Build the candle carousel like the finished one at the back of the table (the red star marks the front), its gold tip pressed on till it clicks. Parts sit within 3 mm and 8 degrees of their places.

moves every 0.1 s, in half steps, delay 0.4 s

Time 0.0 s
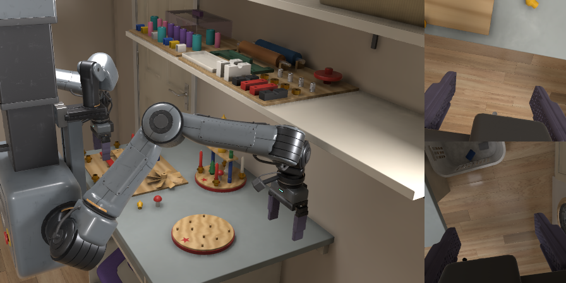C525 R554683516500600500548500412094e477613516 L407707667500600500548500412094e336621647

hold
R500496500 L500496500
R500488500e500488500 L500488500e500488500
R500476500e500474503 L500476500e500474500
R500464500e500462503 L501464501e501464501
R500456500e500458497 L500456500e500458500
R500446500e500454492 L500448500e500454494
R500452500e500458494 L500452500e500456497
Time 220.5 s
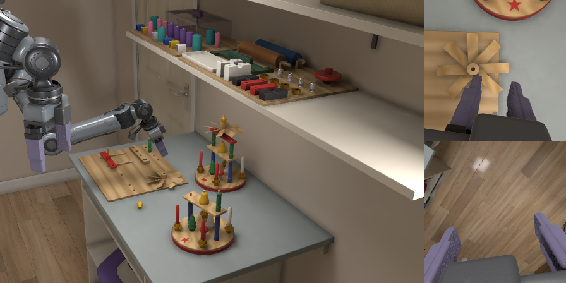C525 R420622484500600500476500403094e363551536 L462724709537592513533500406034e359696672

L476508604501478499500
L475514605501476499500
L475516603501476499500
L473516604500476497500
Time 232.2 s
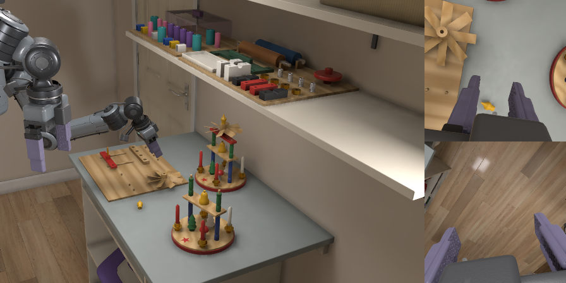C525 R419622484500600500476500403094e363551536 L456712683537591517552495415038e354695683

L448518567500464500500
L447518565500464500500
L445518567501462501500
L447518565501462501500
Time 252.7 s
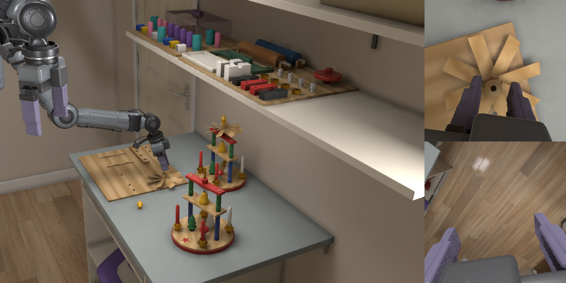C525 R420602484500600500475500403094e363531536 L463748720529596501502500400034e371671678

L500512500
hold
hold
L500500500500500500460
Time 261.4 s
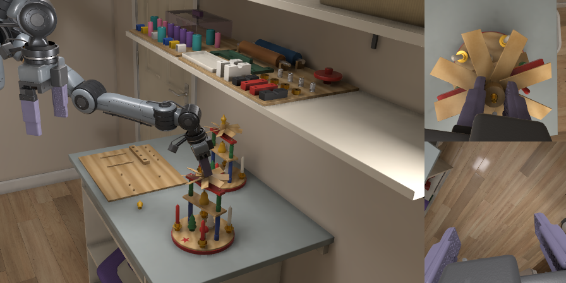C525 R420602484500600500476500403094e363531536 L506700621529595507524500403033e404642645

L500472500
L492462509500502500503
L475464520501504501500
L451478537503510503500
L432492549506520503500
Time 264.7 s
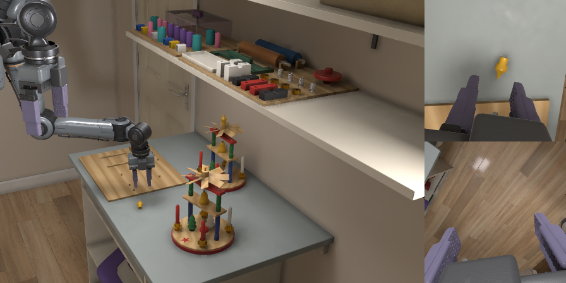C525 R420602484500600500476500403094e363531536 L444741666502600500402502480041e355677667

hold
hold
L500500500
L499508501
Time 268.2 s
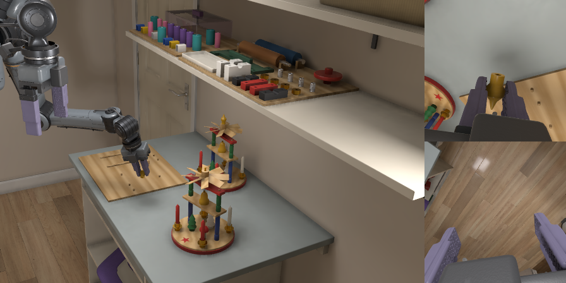C525 R419602484500600500475500403094e363531536 L447725666527595518405522523023e349676686

L542456471522522485500
L546460466524522484500
L549460466524522484500
L549464463524522484500
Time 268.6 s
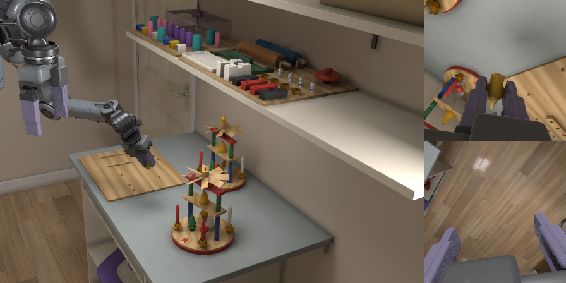C525 R419602484500600500475500403094e363531536 L454713661542587527415528544023e359669699

L548470460524522484500
L551472460526522484500
L551476458526520484500
L551476458526518484500
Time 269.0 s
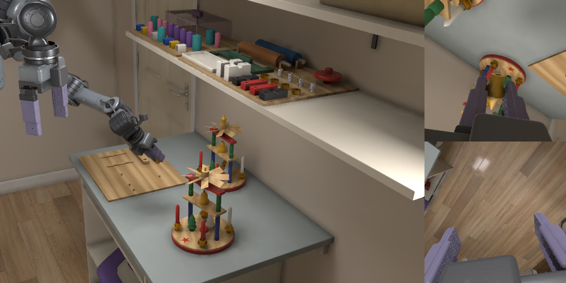C525 R420602484500600500475500403094e363531536 L464703655558575534427528563023e377657705

L551474458528518485500
L551474458528518485500
L553474456529516484500
L558472453529516484500
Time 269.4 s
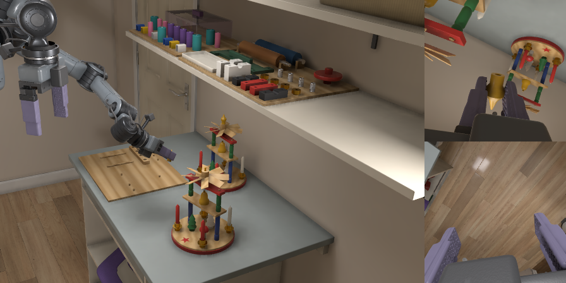C525 R420602484500600500475500403094e363531536 L475697646572559537442522578023e396642702

L562472446528514482500
L565478443521512484500
L561486445512510490500
L546500461505506494500
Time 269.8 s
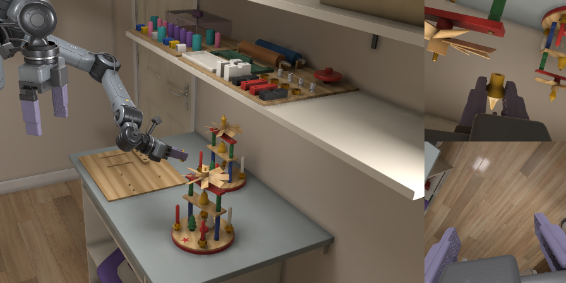C525 R420602484500600500476500403094e363531536 L487691636583541538455510589023e410629690

L526512475
L508514488500502500500
L501506496
hold
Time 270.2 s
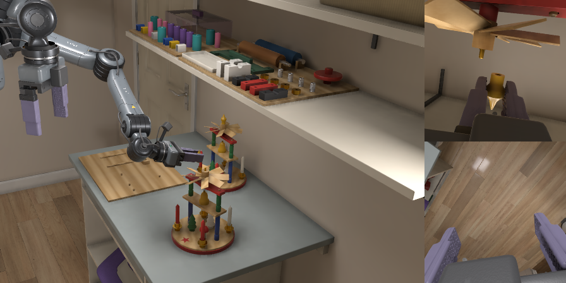C525 R420602484500600500475500403094e363531536 L502686625590525535464500593023e417622671

hold
hold
hold
L499502501
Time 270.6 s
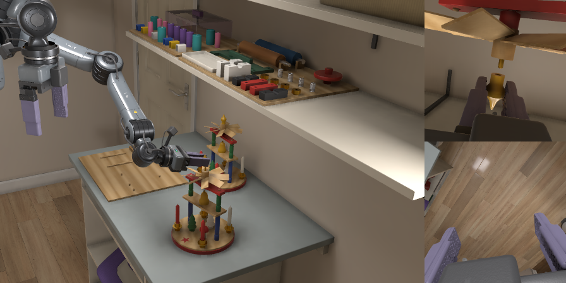C525 R419602484500600500476500403094e363531536 L505687621591523534465500594023e417623665

hold
hold
hold
L501502501
L503506503
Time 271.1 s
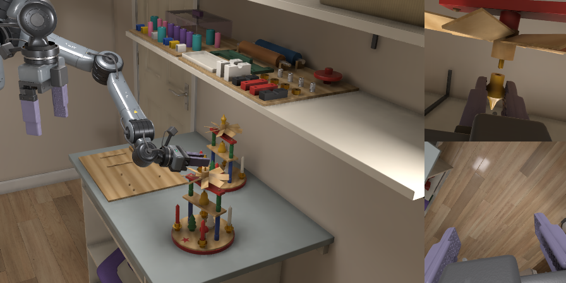C525 R420602484500600500476500403094e363531536 L505688621591523534465500594023e417623665

L503510503
L501512501
L501512501
L500510500
L500510500
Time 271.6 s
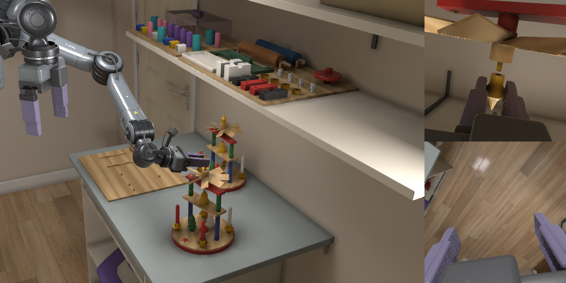C525 R420602484500600500475500403094e363531536 L506688622591523534465500594023e417623665

L500508500
hold
hold
L499506501500500503500
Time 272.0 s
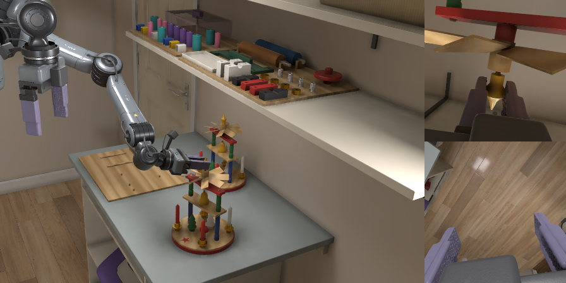C525 R420602484500600500475500403094e363531536 L506691622591523534465500594023e416624664

L496512502
L493518502502502504500
L492522500500502506500
L490528502
L487532502500502508500
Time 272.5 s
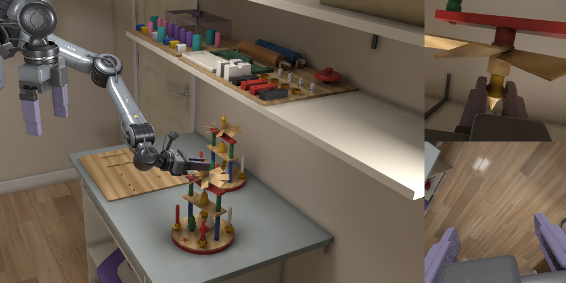C525 R420602484500600500476500403094e363531536 L506692622591524534465500594023e416625663

L487532502
hold
hold
L489526500
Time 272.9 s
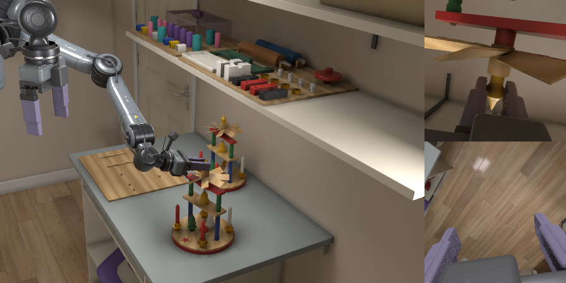C525 R420602484500600500475500403094e363531536 L506692622591523534465500594023e416625663

L492520500500500506500
L493512502
L494506500500500503500
L499500501
L501494499499500501500
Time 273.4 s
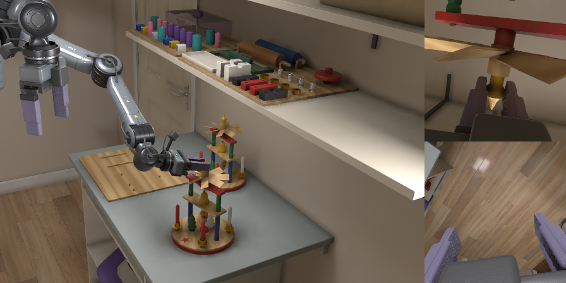C525 R420602484500600500475500403094e363531536 L506692622591524534466499594023e416625663

hold
hold
L500498500
hold
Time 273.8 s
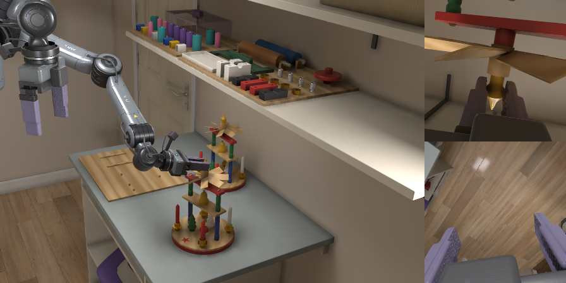C525 R420602484500600500475500403094e363531536 L505692622591524534465499594023e416625663

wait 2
L500504500
L500506500
L500506500
L500502500501500499514
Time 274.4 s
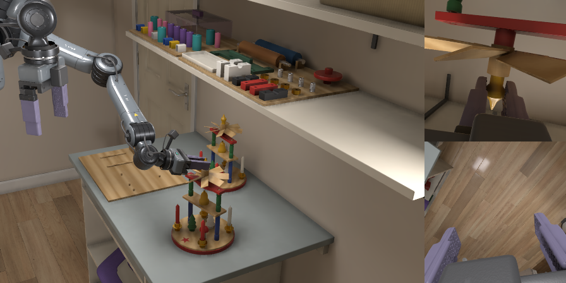C525 R419602484500600500476500403094e363531536 L506691622591524534465500594023e416624664

hold
L500500500500500500500
hold
hold
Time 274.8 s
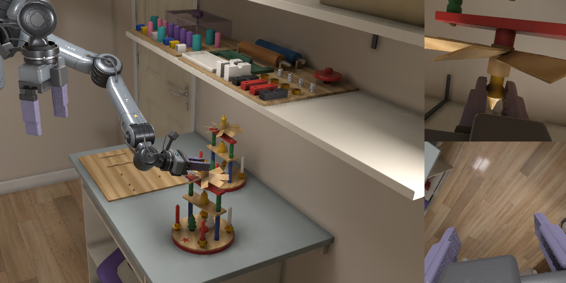C525 R419602484500600500475500403094e363531536 L506692622591524534465500594023e416625663

hold
L500498500
L500488500
L500472500
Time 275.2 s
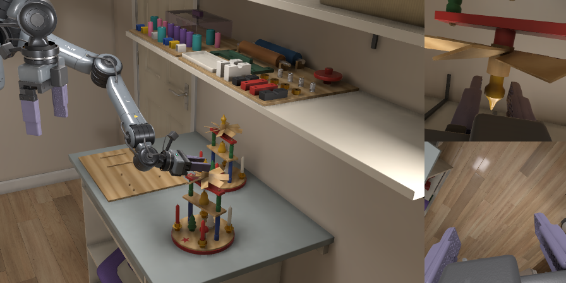C525 R420602484500600500476500403094e363531536 L506692622591524534465500594037e416625663

L501452501
L500436500
L500420500
L500412500
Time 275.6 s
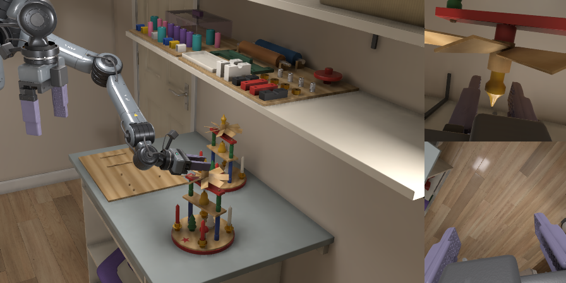C525 R419602484500600500476500403094e363531536 L506690622591524534465499594037e416624664

L503418500
L500432500
L500448500
L501466501
